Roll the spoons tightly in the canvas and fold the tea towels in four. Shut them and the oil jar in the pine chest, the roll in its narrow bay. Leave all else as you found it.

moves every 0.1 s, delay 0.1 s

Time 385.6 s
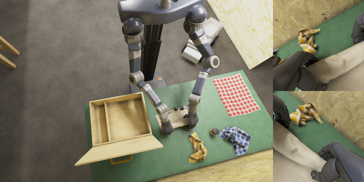C567 R564797292510599502536498407028t515522625i521566625m504566625r487563622l472563610e501745378 L602797304483598495469500595055t515487624i521417626m505418625r488419621l472418609e637728401

Lt501487498i500507499m500503499r500503500
Rr500498500 Lt501488498i500507499m500505499r500504500l500504500
L500499500i500506499m500506499r500505500l500505500
Lt500493499i500505500r500505500l500505500
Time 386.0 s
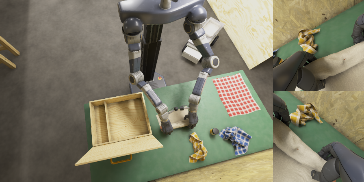C567 R564797292510599502536498407028t516523625i521566625m504566625r487563622l473563610e501745378 L602797304483598495469500595036t516474623i521424625m505422625r488424622l472422609e637728401

L500499500t500494499i500506500m500504500r500504500l500504500
Lt500496500i500505500r500503500l500503500
Lt500494499i500506499m500503500r500503500l500503500
L500500501t500495499r500503500l500503500
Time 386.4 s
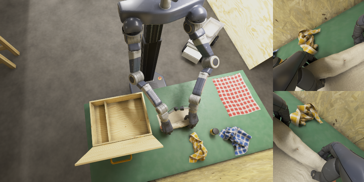C567 R564797293510599502536498407028t516523625i521566625m504566625r487563622l473563610e501745378 L602797303483598495469500595031t516472623i521427625m505426624r488429621l472427609e636728401

Lt500493498i500505499m499503500l500503500
L500500500t500494499
Lr500501500
Lt500496500
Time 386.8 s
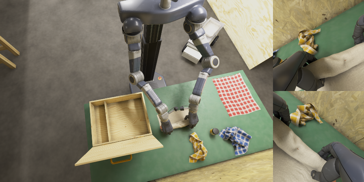C567 R564797293510599502536498407028t515523625i521566625m504566625r487563622l473563610e501745378 L602797303484598494469500595027t515471623i521429625m504429624r488431621l472430609e636728401

L500501501t500498500i500503500r500502500l500501500
Lt500499500i500502500
Lt500499500m500500501l500502500
Lt500501500i500501500
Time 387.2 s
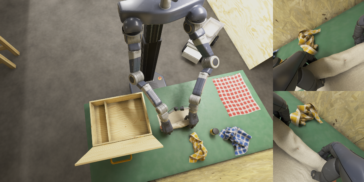C567 R564797293510599502536498407028t515523625i521566625m504566625r487563622l473563610e501745378 L602797303484598494469500595027t515472624i521430625m504429624r488433621l472431609e636728400

L500500501
Lr500501500
Li500500501
hold
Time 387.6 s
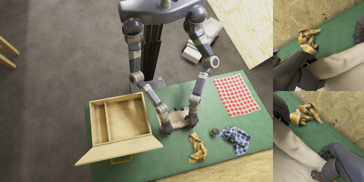C567 R564797292510599502536498407028t515523625i521566625m504566625r487563622l473563610e501745378 L602797303483598495469500595030t515474624i521430626m504429625r488434621l472432609e636728401

Lt500499500
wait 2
R499499502497501499500 L500499503497501499500
R498499504494501497500i500501500m500501500r500501499l500503500 L499498504493501498500t500501500r500499500l500499500e505504507
R498498506493501497500t500501500i500502500m500503500r500505499l500507500 L498498505492501498500t500502500r500496500l500496500
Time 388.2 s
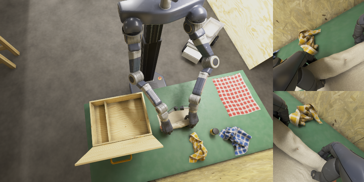C567 R564797293511599499535495406028t515523625i521566625m504566625r487563622l473563610e500746379 L602797303484598492470503595030t515474624i521430626m504429625r488434621l472432609e637729401

R498498506492501497500t499500500i500504500m500505500r501508499l500509500 L498498505492501498500t500504500i500499499m500499500r500494500l500494500
R498498505492501497500r501508500l500508499 L498498505492501498500
R498498505493501497500t500498500i500503500m500503500l500506499 L499498505492501497500t500503500i500498500m500498500r500496500l500496500
R498498505493501498500m500502500 L498498505493501498500
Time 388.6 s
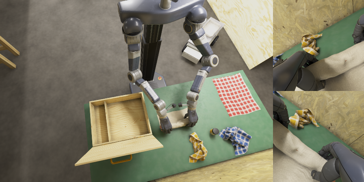C567 R564796294516598487533482407033t515523625i521571625m504571625r488572622l473573609e497751387 L602796305488597479472517594035t515478624i521428625m504428625r488428622l472426609e639734408

R498498506494501498500t500497500i500502500m500502500r500502500l500502500 L498498506494500498500t500502500i500498500m500498500r500498500l500498500
R499497506494501498500t500498500 L499498506494500498500
R499497506494502498500t500498500i500502500m500502500r500502500l500502500 L498498506494500498500t500503500i500498500m500498500r500498500l501498500
R498498507495502498500m500502500 L498498506494500499500
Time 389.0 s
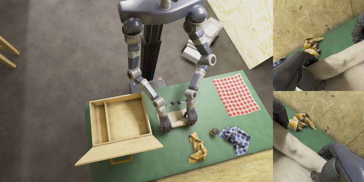C567 R563795296519596477530472409037t515520625i521573625m504573625r488574622l472576609e496754393 L601795306491595470473527592039t515480624i521426625m504426625r488426622l472424609e638738414

R498498507495501498500t500498500i500502500m500502500r500502500l500502500 L499498506495500499500i500498500m500498500r500498500l500498500e498507509
R499498506495501498500 L498498506495500499500e498505508
R499499506496501499500t500498500i500502500m500502500r500502500l500502500 L498498506496500499500t500502500i500498500m500498500r500498500l500498500e497506508
R498499506497501499500 L498498506497500499500e497507508
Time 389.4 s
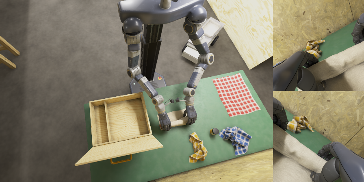C567 R563795298521593471528466410041t515519625i521575625m504575625r488575622l472577609e496756398 L601795308492593464473533590042t515481624i521425625m504424625r488424622l472422609e637741418

R498498506497501499500t500498500i500502500m500502500r500502500l500502500 L498498506497500499500t500503500i500498500m500498500r500498500l500498500e497507508
R499498507496501499500 L498498506496500499500e496506509
R499498506 L498498506497500499500
R499499504498500499500 L499499504498500499500
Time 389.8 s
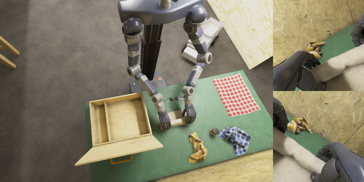C567 R562794301521592466526461412045t515517625i521577625m504577625r488577622l472579609e495757403 L600794310494591459474538588047t514484624i521423625m504422625r488422622l472420609e635744423

hold
L500500501
hold
hold
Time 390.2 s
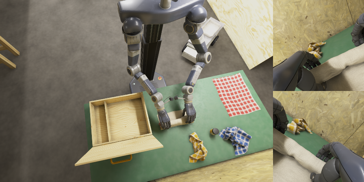C567 R562794301522591465526460412045t515517625i521577625m504577625r488578622l472579609e495758404 L600794311494591458474539588048t514485624i521422625m504422625r488422622l472420609e635745423

hold
R499499502501500501500t500498500i500502500m500502500r500502500l500502500 L499499502501500500500t501502500i500498500m500498500r500498500l500498500
R499499503503500501500t500496500i500503500m500503500r500504500l500504500 L499499503503500501500t501504500i500496500m500496500r500496500l500496500
R499499503503501501500i500503500m500504500 L499499503503500501500i500496500r500496500l500496500
R500499503503501501500t500497500i500503500r500503500l500503500 L499499503503500501500t500503500i500497500m500497500r500497500l500497500
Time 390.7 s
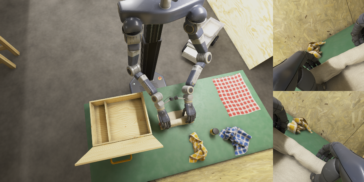C567 R562794301521592467526462411048t515515625i521579625m504579626r488579622l472581609e495758403 L600794311494591460474537589051t515486624i521421625m504420625r488420622l472418609e636744423

R500499503503500501500t500496500i500504500m500503500r500503500l500503500 L499499503503500500500t500503500i500497500m501497500r500496500l500497500
R499498503503500501500m500503500r500503500l500503500 L500498503503500500500t500503500i500497500m501497500l500497500
R498498503503500501500t500496500i500504500m500504500r500504500l501503500 L499499503503501501500t500504500i500496500m500496500r500496500l500496500
R499499503503500501500t501497500i500503500l500503500 L499499503503501501500
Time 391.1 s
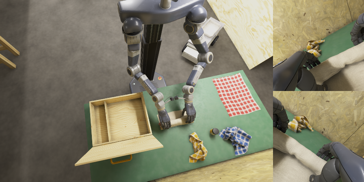C567 R562794302519594471526467409057t514511625i521583625m504583625r488583622l472586609e495757402 L600794312493593464473533591059t515490624i521417625m504416625r488415622l472413609e637743422

R499500503503501501500t501496500i500504500m500504500r500504500l500503500 L499499503502500501500t500504500i500496500m500496500r500496500l501497499
R499500503504501501500t500496500i500503500m500504500r500504500l500503500 L499499503502500501500
R499499503504500501500t500495500i500504500m500505500r500505500l500504499 L499500503503500501500t500505500i500496500m500496500r500496500l500497499
R499499502503500501500i500503500r500503500 L500499503503500500500
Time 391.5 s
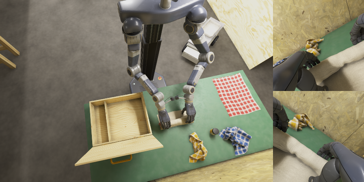C567 R562794303518595476526472408065t515507625i521587625m504587625r488588622l472590609e496757401 L599794313491594468473529592067t515494624i521412625m504412625r488411622l473411609e639741421

Lr500498500
R500499501
hold
hold
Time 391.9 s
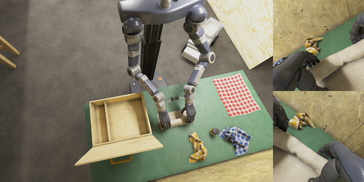C567 R562794304517596479526475407072t515503625i521590625m504591625r488591622l472593608e496757400 L599794314491595470473526593073t515497624i521410625m504409625r488409622l472408608e639740420

R499499501t500497500i500503500m500503500r500503500l500502499 L499499500501500500500t500502500i500498500m500498500r500498500l500498499
R497499499502501501500 L498499498503500501500
R496499497505501502500t500496500i500505500m500504500r500505500l500504498 L497499496505501502500t500503500i500496500m500497500r500497500l500497499
R496498495507500502500t500496500m500503500 L497499496507501502500t500503500i499496500m500496500r500497500l500495498
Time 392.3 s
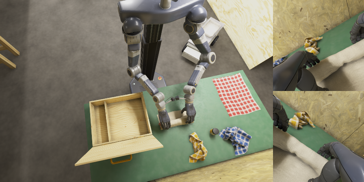C567 R561794303516597481526477406077t515501625i521593625m504593625r488593622l473592608e496756400 L599794313490596473473523594077t515499624i522408625m504408625r488407622l473408608e640739418

R496498495507501501500t500495500i500505500m500504500r500505500l500506497 L497498495507501502500t500503500r500497500
R495498496506501501500m500504500 L496498495507501502500t500504500i500496500m500496500r500495500l500496498
R496498497506500502500 L496498496506501502500m500497500e502485482
R497500498505500502500l499505498 L498499498505501502500e501488485
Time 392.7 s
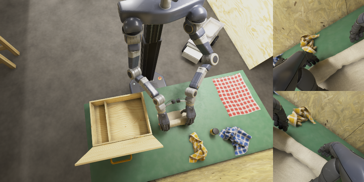C567 R559794301513599492526489404088t515495625i521598625m504598626r488599622l473595607e497754393 L597794311486598485474511596087t515504624i521402625m504403625r488402622l473404606e641732410

R499502499505500501500 L500502499505500501500
R500503499505500501500 L500503499505500501500
R500503499504500501500 L500503499504500501500
R500503499504500501500 L500503499504500501500
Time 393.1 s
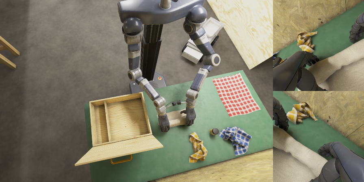C567 R559795301511599499526496403088t515495625i521598625m504598626r488599622l472599605e498752389 L597795310484598492474504597088t515505624i521402625m504402625r488401622l473404607e640730406

R500503500504500501500 L499503500504500501500
R499501502 L499501502
R499499504 L499499504
R499499506 L499498506
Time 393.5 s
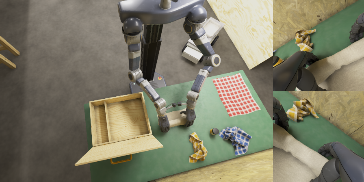C567 R559796301510599502526500403088t515495625i521598625m504598626r488599622l472599605e499751387 L597796310483598495474500597088t515505624i521402625m504402625r488401622l473404607e640729405

R499498506499500500500 L499498506499500500500
R498498506 L498499506
R498499506499500500500 L498499506499500500500
R498499505498500499500 L498498506498500499500
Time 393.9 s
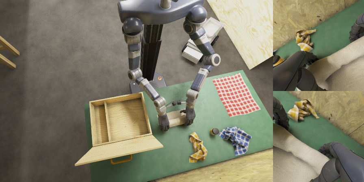C567 R558795303510599501526499403088t515495625i521598625m504598626r488599622l472599605e498752389 L597795313483598494474501597088t515505624i521402625m504402625r488401622l473404607e641730406

R498498505498500499500 L498497505498500499500
R498497506498500499500 L498497505498500500500
R499497506498500500500 L498498506498500500500
R499497505497500500500 L499498506498500499500
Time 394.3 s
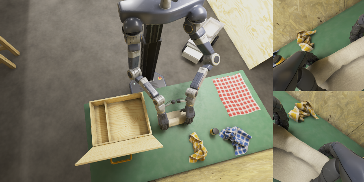C567 R558795305511599498526495403088t515495625i521598625m504599626r488599622l472599605e497754393 L596795315484598491474505597088t515505624i521402625m504402625r488401622l473404607e642732410

R499498505 L499497505498500499500
R499497505498500499500 L498497505498500499500
R498498506 L498498506498500500500
R498498507498500499500 L499498506498500500500
